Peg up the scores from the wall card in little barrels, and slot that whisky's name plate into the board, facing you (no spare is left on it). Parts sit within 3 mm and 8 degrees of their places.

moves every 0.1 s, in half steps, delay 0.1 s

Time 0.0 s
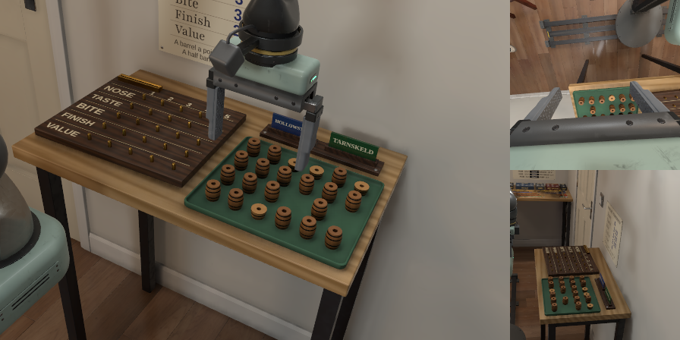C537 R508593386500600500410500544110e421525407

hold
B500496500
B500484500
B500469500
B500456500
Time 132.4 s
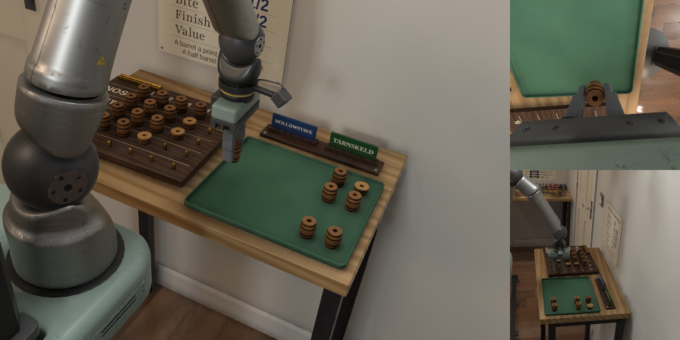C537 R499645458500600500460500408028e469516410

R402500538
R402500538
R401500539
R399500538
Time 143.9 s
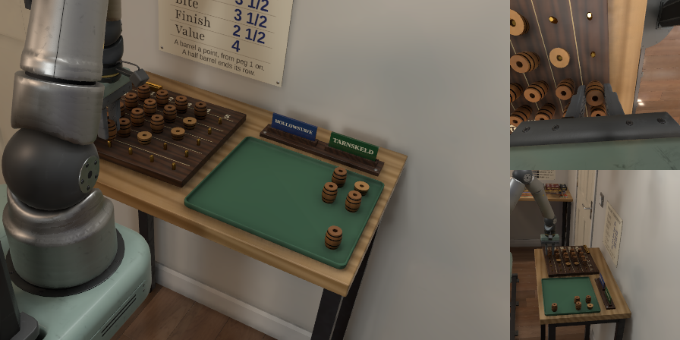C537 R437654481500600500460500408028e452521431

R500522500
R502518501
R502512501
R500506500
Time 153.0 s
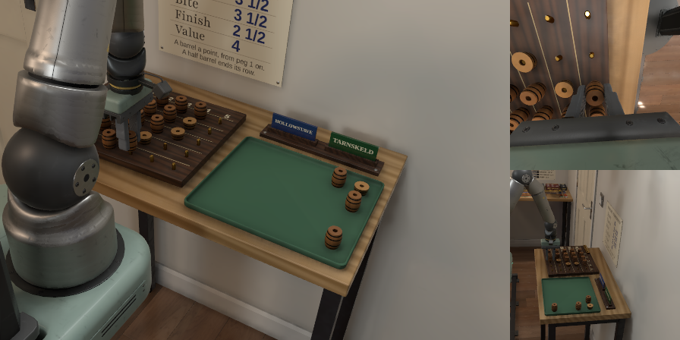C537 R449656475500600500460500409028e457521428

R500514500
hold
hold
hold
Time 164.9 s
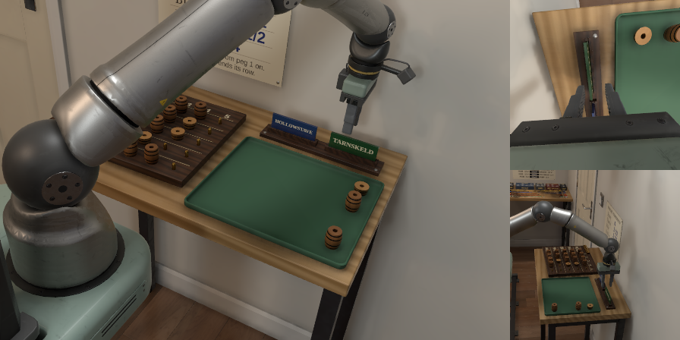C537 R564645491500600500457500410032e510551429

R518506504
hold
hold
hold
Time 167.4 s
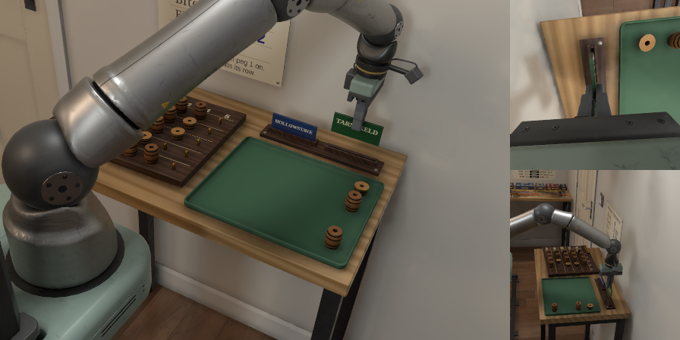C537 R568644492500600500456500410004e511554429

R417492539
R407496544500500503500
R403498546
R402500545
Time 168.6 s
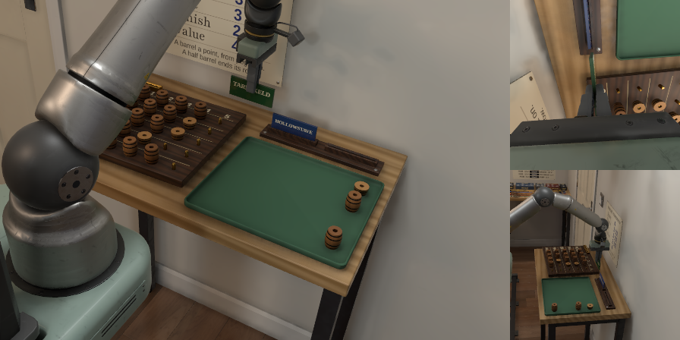C537 R507642520497600501458500409004e486541443

R403500546
R400500547502500501500
R403500546
R404500545500498503500
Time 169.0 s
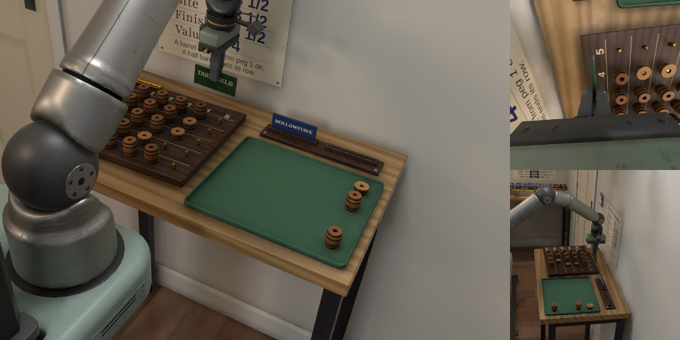C537 R486642530495600502458500409004e478542449

R403500546
R403502546502500501500
R402506545503500502500
R404512545
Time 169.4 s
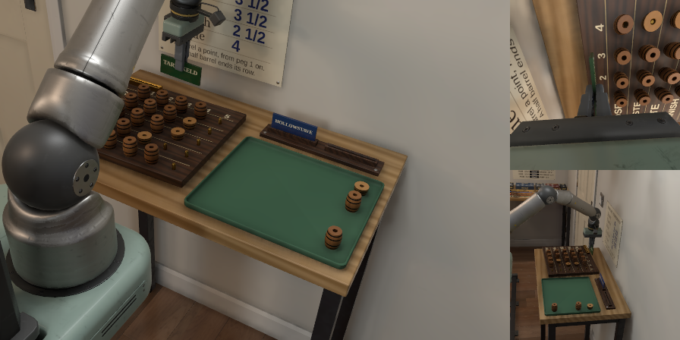C537 R464642540494600502459500409004e469546457

R412518541
R425524535502498501500
R445526525
R465524516
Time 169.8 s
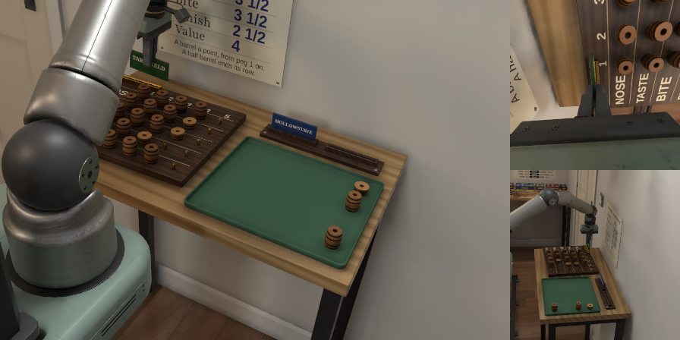C537 R445646549493600503459500409004e460553464

R484514508
R496504502
hold
hold
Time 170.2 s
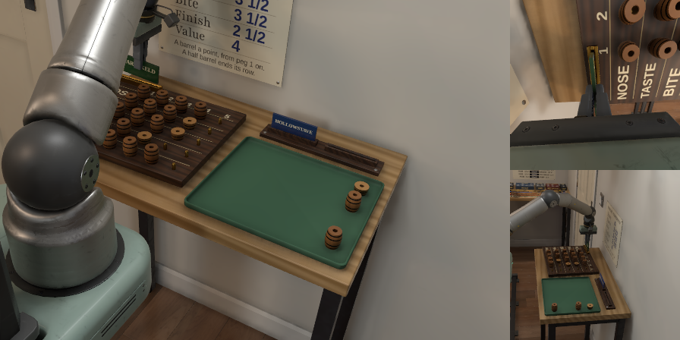C537 R440649551493600504460500408004e457556467

R500506500
R500512500
R500514500
R500512500
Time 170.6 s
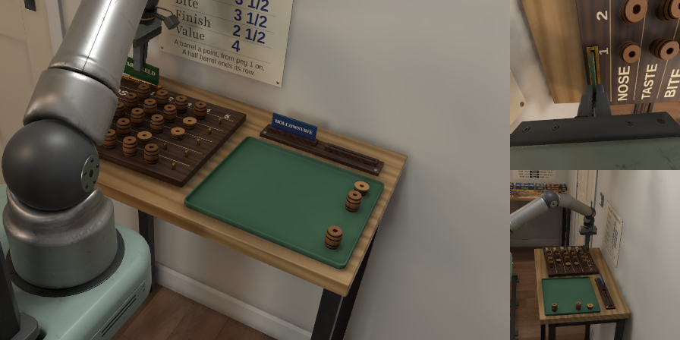C537 R440651552493600504460500408004e457556467

R501510498498500499500
R504508498
R503506500496500495500
R500506500496500492500
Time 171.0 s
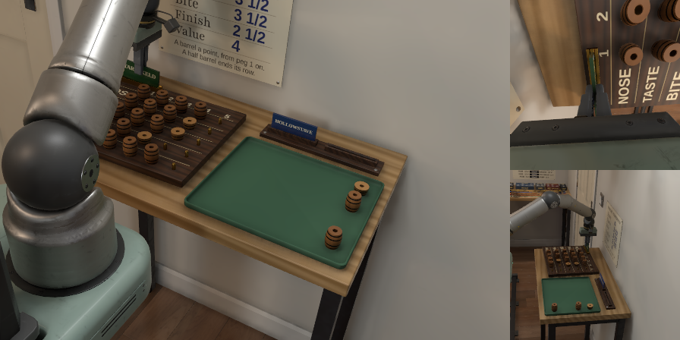C537 R441653551493600503460500408004e457557468

R499510502496500492500
R499510502498500493500
R497508500499500494500
R499504502500500497500
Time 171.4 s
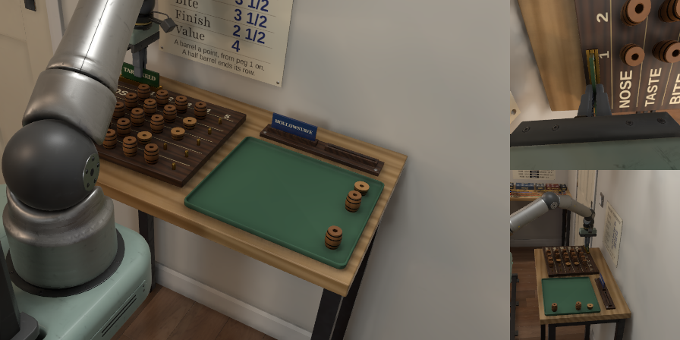C537 R440655551499600500460500408004e454560470

hold
hold
R500502500500500500518
hold
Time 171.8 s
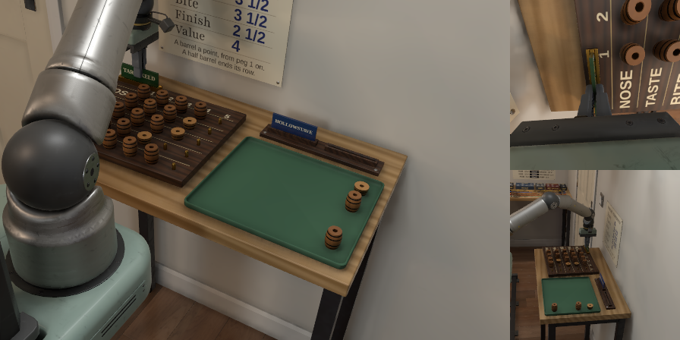C537 R440655551500600500460500408004e453560470

hold
hold
R500496500
R500486500
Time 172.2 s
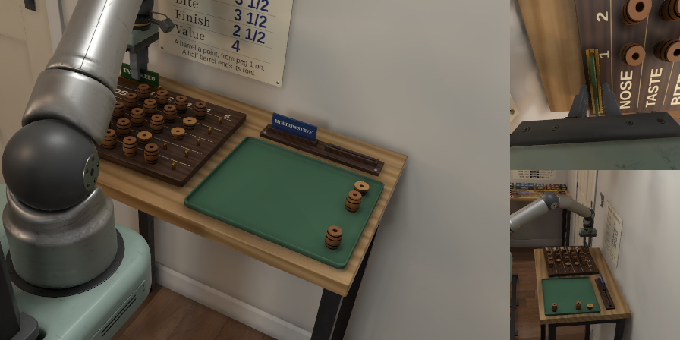C537 R440655551500600500460500408022e453560470

R500472500
R500454497
R498440496500500500524
R494432485
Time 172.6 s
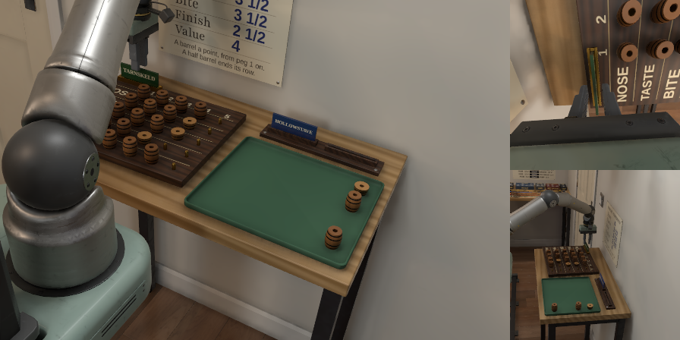C537 R440649551500600500460500408022e453557468

R490428474
R482430458
R475438448
R473454446
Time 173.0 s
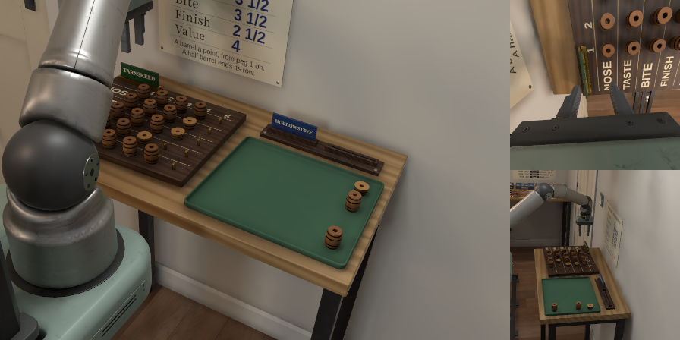C537 R437632544500600500460500408046e453546461

R478468453
R484482465
R490490477
hold
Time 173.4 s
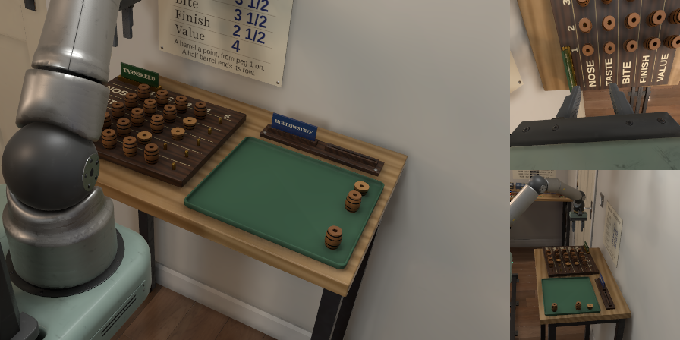C537 R433626535500600500460500409046e451537452

R498498499
R500500500
hold
hold
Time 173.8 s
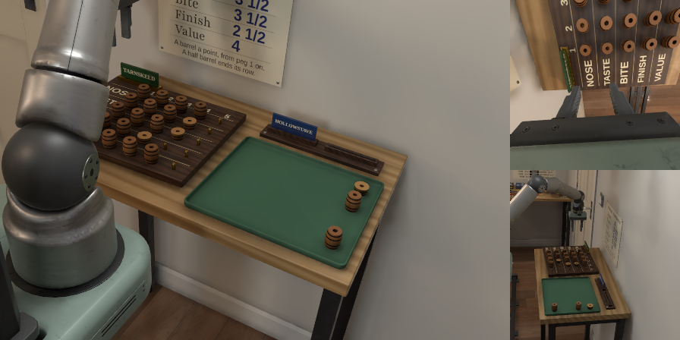C537 R433626534500600500460500409046e451536451

hold
hold
hold
hold
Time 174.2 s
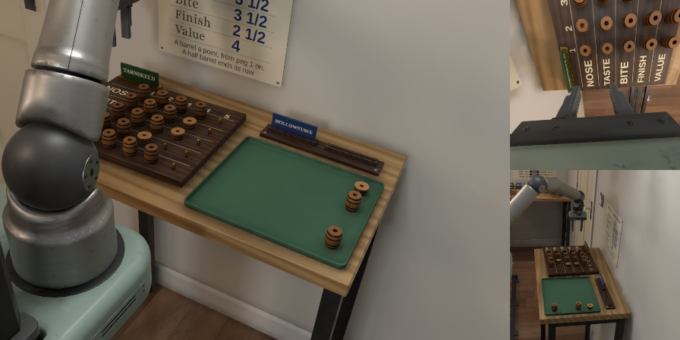C537 R433626534500600500460500408046e451536451

done
